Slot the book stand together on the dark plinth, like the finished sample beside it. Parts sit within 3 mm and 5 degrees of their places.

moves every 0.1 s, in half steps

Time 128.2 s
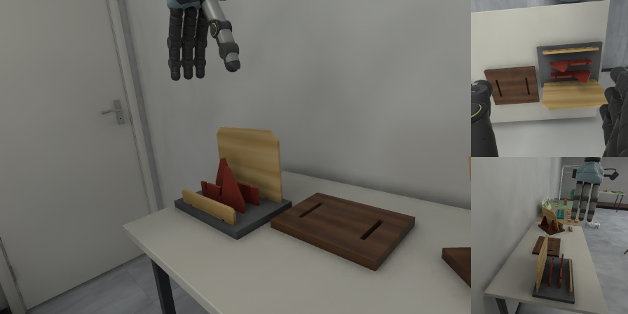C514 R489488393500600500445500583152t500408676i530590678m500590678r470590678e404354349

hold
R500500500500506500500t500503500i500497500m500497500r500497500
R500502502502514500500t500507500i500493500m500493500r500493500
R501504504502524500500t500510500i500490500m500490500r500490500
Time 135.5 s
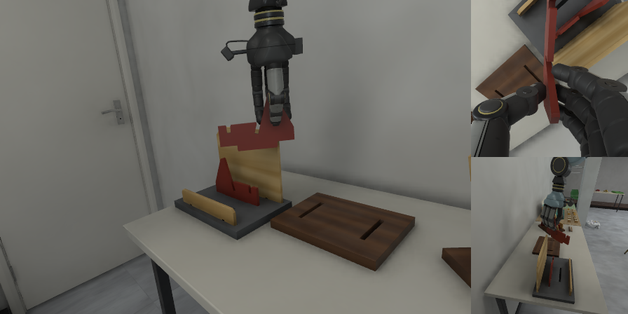C514 R524517404500600509497491600002t500485675i530511678m500511678r470511678e441379353

R549508496500462500500
R549512498500462500500
R547520498500462498500
R547526498500462498500
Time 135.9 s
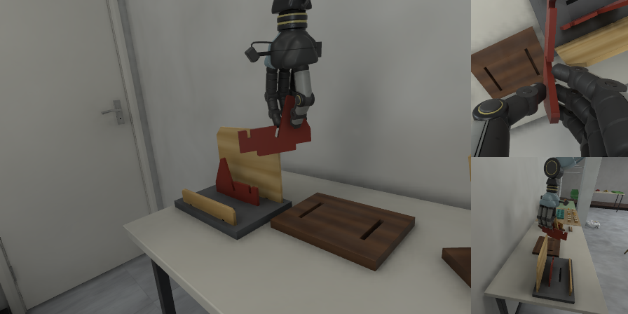C514 R533521403497600509470491595002t500485675i530511678m500511678r470511678e449388351

R547536498500462500500
R546546500500462500500
R544564504500464500500
R542582503500466498500
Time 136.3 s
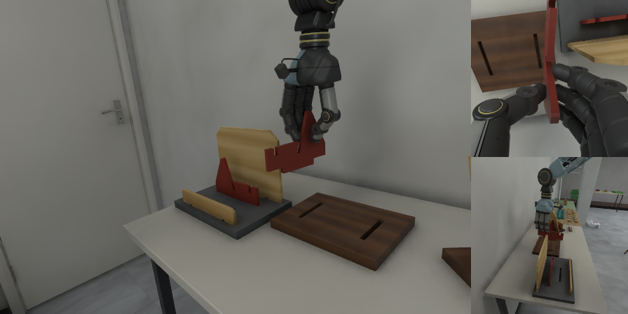C514 R543532403494600507446491584002t500485675i530511678m500511678r470511678e458402350

R534592504500470498500
R524594503500478498500
R514580504500486498500
R506562503
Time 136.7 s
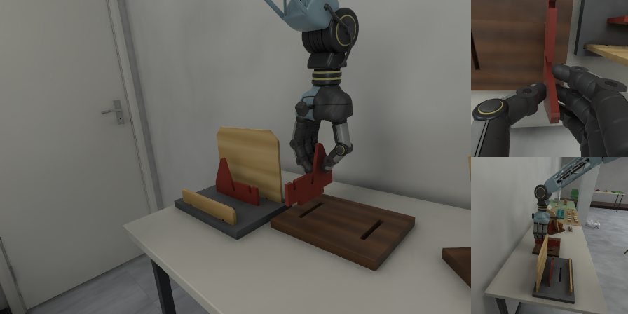C514 R548550404494600507434491575002t500485675i530511678m500511678r470511678e467417351

R502538500500498498500
hold
hold
R500498500
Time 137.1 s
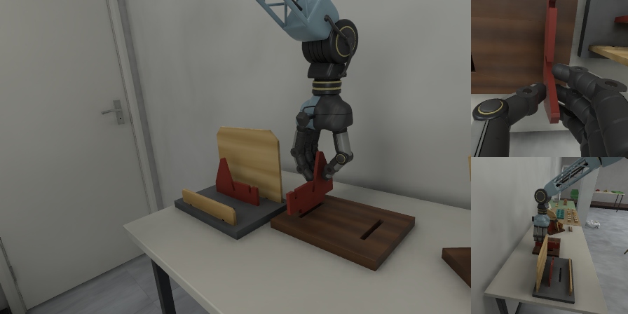C514 R548553404494600507434491575002t500485675i530511678m500511678r470511678e468420352

hold
R500502502
R500506502502500502500
R499510504
R500512502
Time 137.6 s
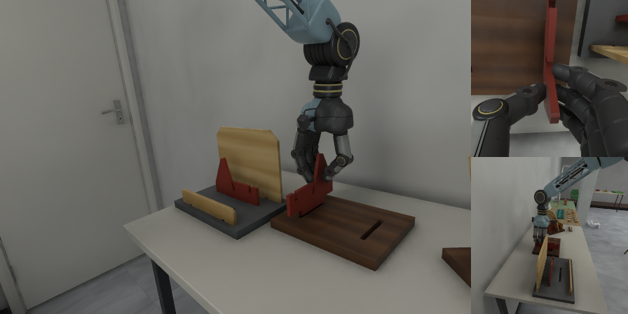C514 R548555404493599508434490574002t500485675i530511678m500511678r470511678e468422351

R498512502
R500510500
R500510500
R500510500
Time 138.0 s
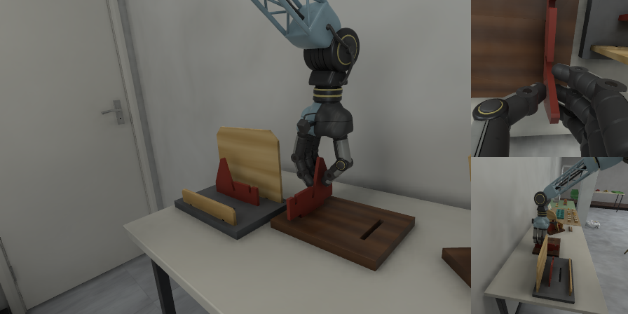C514 R548557405493599508434490574002t500485675i530511678m500511678r470511678e469423352

R500512500
R500512500
R500510500
R500506500
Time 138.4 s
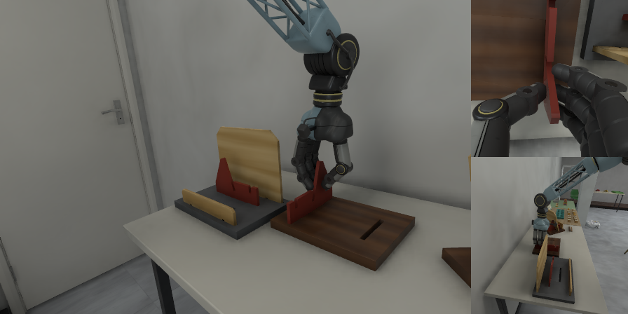C514 R548559405493599508434490574002t500486675i530511678m500511678r470511678e469425352

hold
hold
R500500500
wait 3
Rt500514494i500491496m500492497r500493497
Rt500505498i500497499m500497499r500497499
Rt500499500i500501500m500501500r500501500
hold
Rt500499500i500501500m500501500r500501500
Ri500501500m500501500r500501500
Rt500497500i500503500m500503500r500503500
Rt500493500i500509500m500508500r500508500
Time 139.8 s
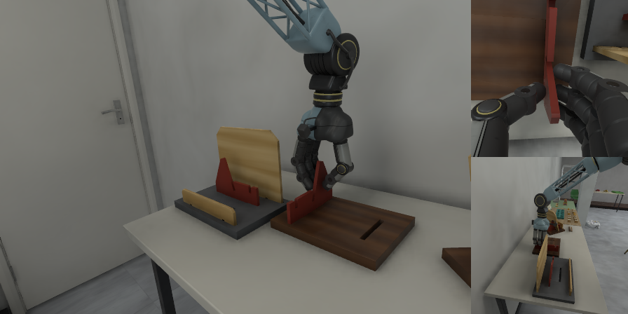C514 R548559405493599508434490574007t500483676i530514678m500514678r470513678e469425352

Rt500488500i500511500m500511500r500511500
Rt500489500i500511500m500511500r500511500
Rt500493500
Rr500504500
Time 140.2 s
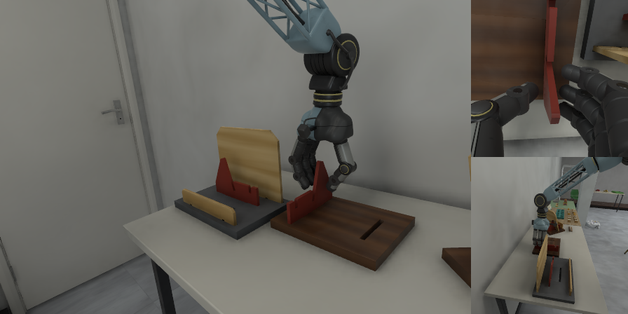C514 R548559405493599508434490574029t500472676i530525678m500525678r470525678e470425352

R500496500
R498476500
R498450500
R498424500
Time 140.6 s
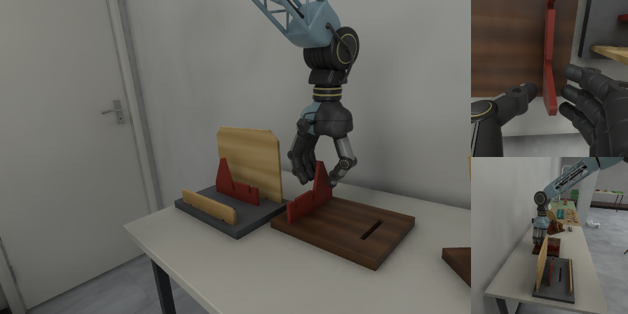C514 R548554404493599508434490574032t500471676i530526678m500526678r470526678e468422352

R498410502502502500500
R496398503502506502500
R489392505502510502500
R479392509503518504500
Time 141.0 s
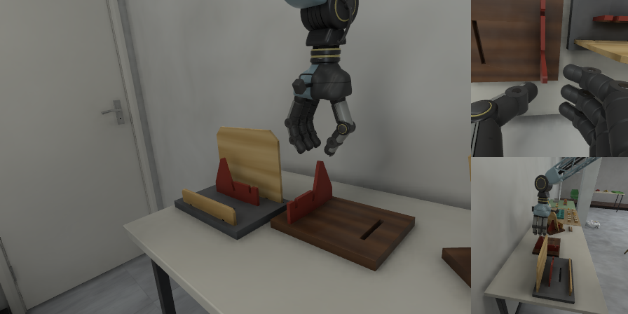C514 R547534405493599509437489577032t500471676i530526678m500526678r470526678e463409350

R468396512505526505500
R460408515507532507500
R451424518509536507500
R449442520509538507500
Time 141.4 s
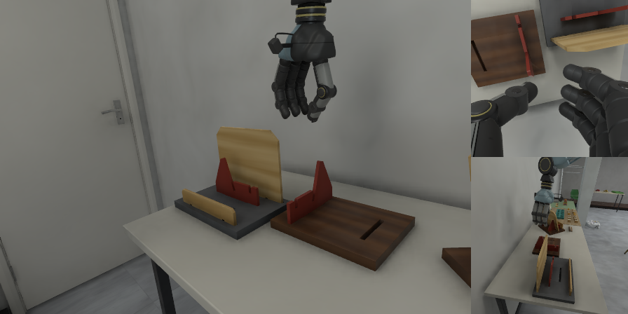C514 R539515408493599515456483588032t500471676i530526678m500526678r470526678e454394347

R447454517509538507500
R445464519509538509500
R443472519509538509500
R443480519507538507500
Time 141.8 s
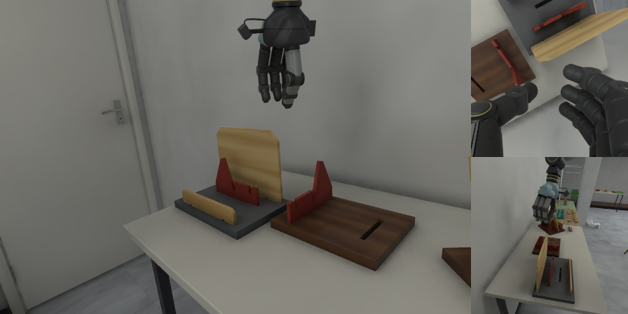C514 R527507413494597523482476595032t500471676i530526678m500526678r470526678e445383346

R441484519507538507500
R441488521509536507500
R443494519509536507500
R443498519509538507500
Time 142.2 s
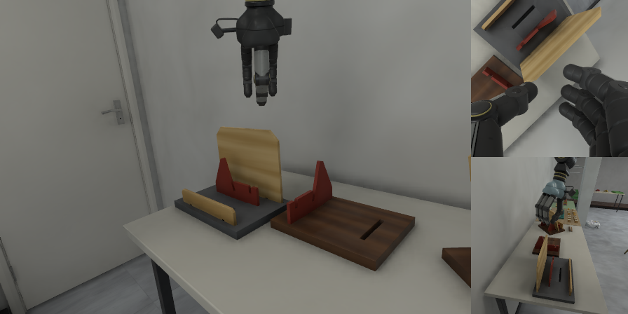C514 R516505417497595530510470595032t500471676i530526678m500526678r470526678e436374346

R441502523509538507500
R441506523507538507500
R443512521507536507500
R445520521509536507500
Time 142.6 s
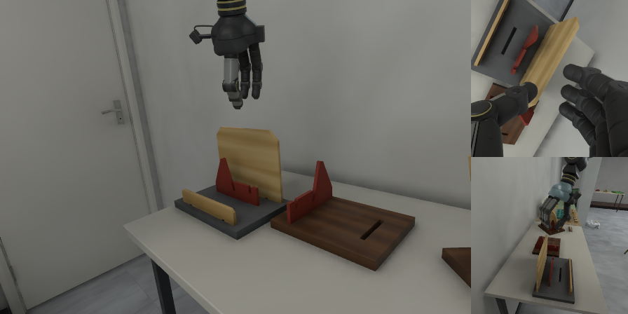C514 R504506422502593536536466587032t500471676i530526678m500526678r470526678e428368347

R447528521509538507500
R449538522507538505500
R451550524507538505500
R455570524507536505500
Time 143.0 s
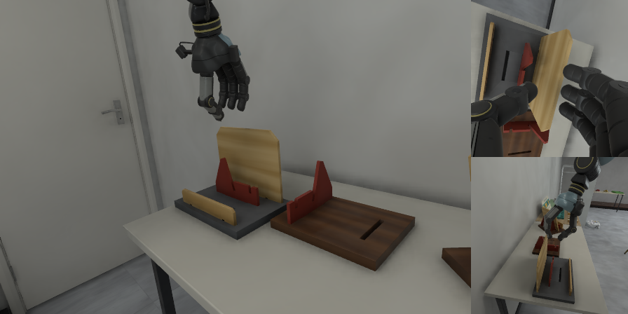C514 R493513427509591540560463571032t500471676i530526678m500526678r470526678e425366350

R463586521507534507500
R473596519507528505500
R482594514506520503500
R491578505502510500500
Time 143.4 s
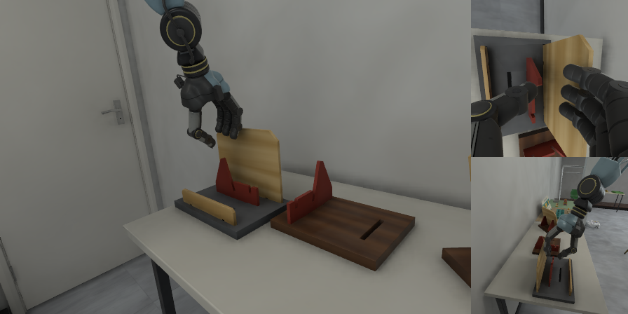C514 R487532431514590542574463556032t500471676i530526678m500526678r470526678e436375352

R496556501500504500500
R498528502500502500500
hold
R500500500
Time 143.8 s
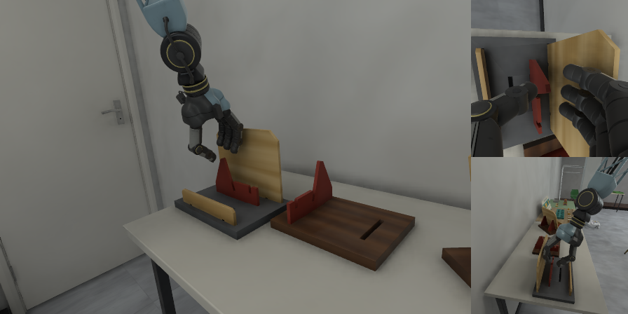C514 R487540431515590542576463554032t500471676i530526678m500526678r470526678e441380352

hold
R500502500
R500518500
R500536500
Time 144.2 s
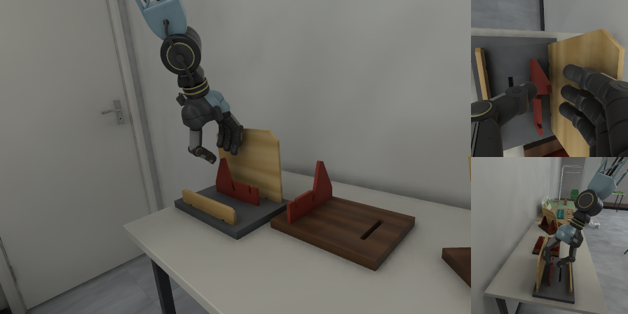C514 R487542431515590542575463554032t500471676i530526678m500526678r470526678e442381352

R502554500
R500560500
R500562500
R500560500
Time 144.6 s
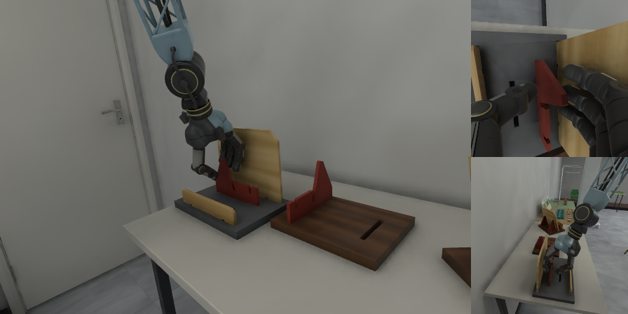C514 R487554431514590542575463554032t500471676i530526678m500526678r470526678e450390352

R500550500
R500538500
R500520500
hold
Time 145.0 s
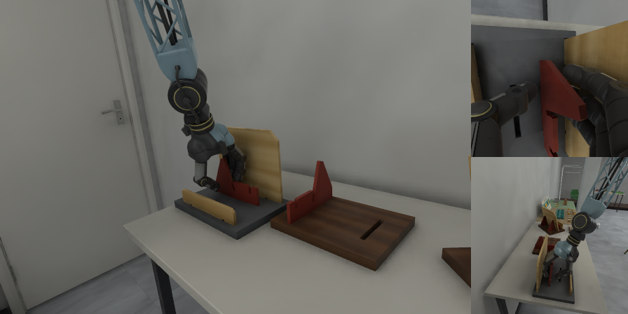C514 R487561431514590542575463554032t500471676i530526678m500526678r470526678e456397352

hold
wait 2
Rt500511500i500493500m500493500r500493500
Rt500519494
Rt500522491i500493500m500493500r500493500
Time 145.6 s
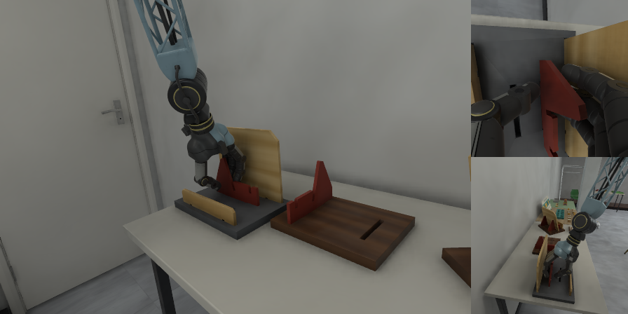C514 R487561431515590542575463554021t500478675i530522678m500522678r470522678e456397352

Rt500522490
Rt500518491
Rt500516492
Rt500515492i500497499m500497500r500497500
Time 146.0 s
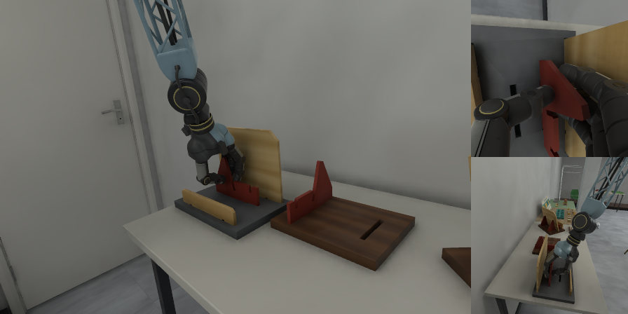C514 R487561431515590542575463554002t500496667i530521679m500521679r470521679e456397352

Rt500515492i500494498m500495499r500495499
Rt500515491i500491496m500491497r500492497
Ri500488496m500488496r500489496
Rr500488496
Rm500488496r500488496
R498496498
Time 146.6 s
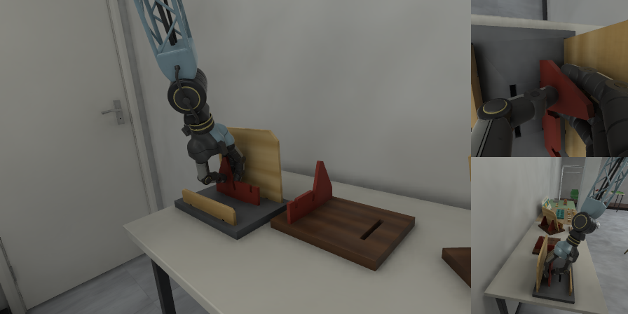C514 R487561431515590542575463554000t500500666i530523679m500522679r470522679e456397352

R498478498
R498454498502500498500
R499426490502502498500
R501406480500508500500
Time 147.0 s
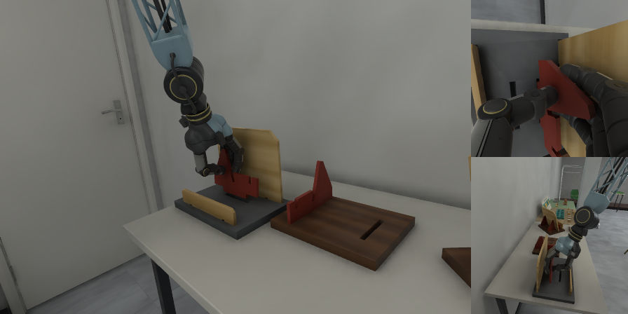C514 R487553430516589543575461553000t500500666i530522679m500522679r470522679e451391349

R505398464500516500500
R510402451500524498500
R522414436498530498500
R535426432498536498500
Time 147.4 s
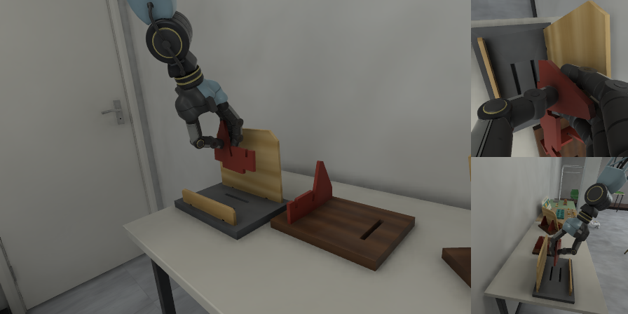C514 R489533420523589539582460541000t500500666i530522679m500522679r470522679e434373346

R544442437498538498500
R554454438501540496500
R561466445499540496500
R567472450499540496500
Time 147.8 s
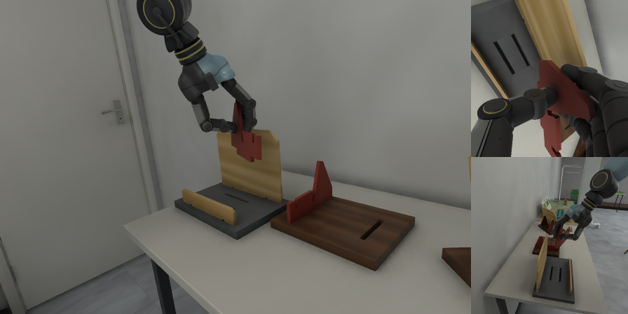C514 R500523407535588531590459516000t500500666i530522679m500522679r470522679e424365349

R570480459499540496500
R572486459499538496500
R576492461499538496500
R577496466497538496500
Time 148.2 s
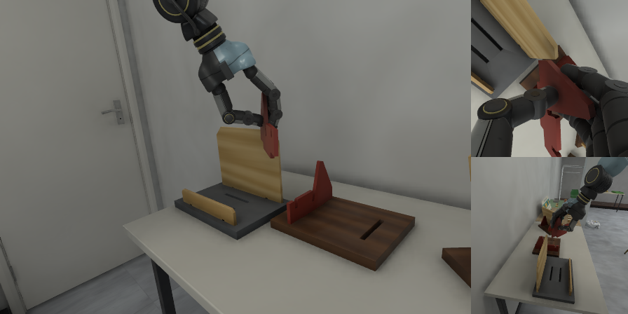C514 R515519398544587520590457491000t500500666i530522679m500522679r470522679e422364360

R577502467497538496500
R581506468497540496500e512532594
R585512469499540496500e520542597
R593518464499544494500e526558614
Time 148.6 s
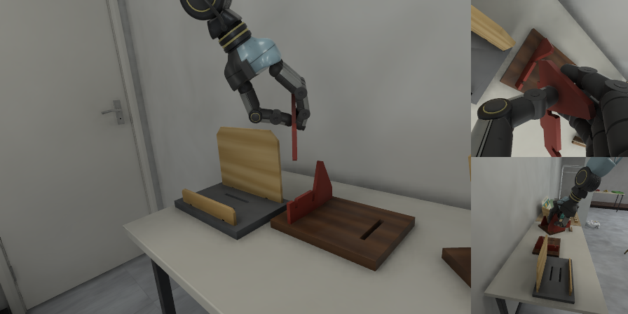C514 R530520391549587507584455469000t500500666i530522679m500522679r470522679e424370377

R596528472497544494500e526574624
R588534475497542496500e527586620
R584540476497540494500e532596611
R581550480497538494500e538604598
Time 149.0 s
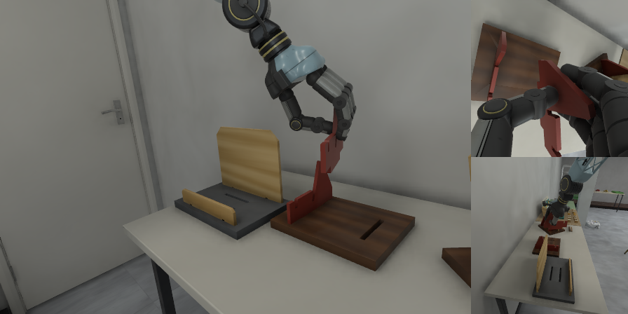C514 R549526384551585492569453445000t500500666i530522679m500522679r470522679e431386399

R577564484497536496500e544610580
R570576485499534496500e550618563
R560590488499528496500e548618551
R545598492499522496500e543614542
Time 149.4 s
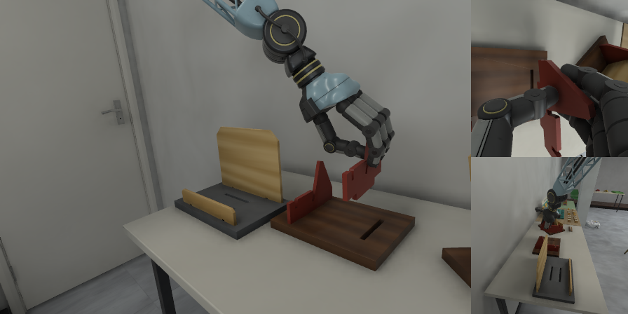C514 R564540381550584479553451431000t500500666i530522679m500522679r470522679e441409412

R531590496499514496500
R514574498
R504552497498502498500
R500524498
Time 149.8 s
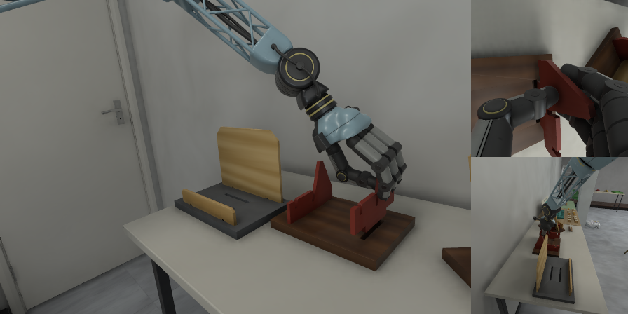C514 R568555380549583475548450428000t500500666i530522679m500522679r470522679e446424416

R498508500500500500500
hold
hold
hold
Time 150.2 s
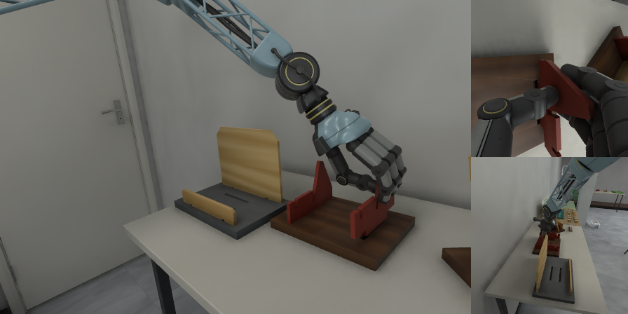C514 R568556380549583475548450428000t500500666i530522679m500522679r470522679e447425416

hold
R500500500500500502500
R500502502501500504500
hold
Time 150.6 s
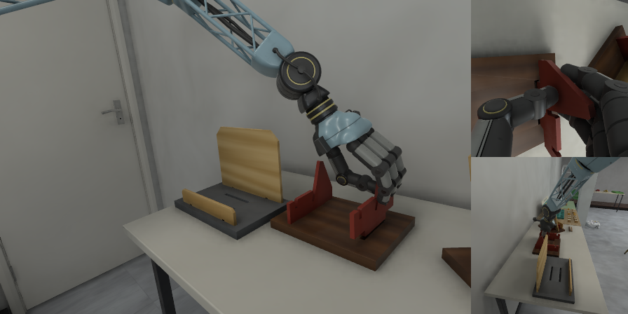C514 R568557380548584475548451428000t500500666i530522679m500522679r470522679e447425416

R500502500502498502500
R500506502502498502500
R500508502502498502500
R500510500
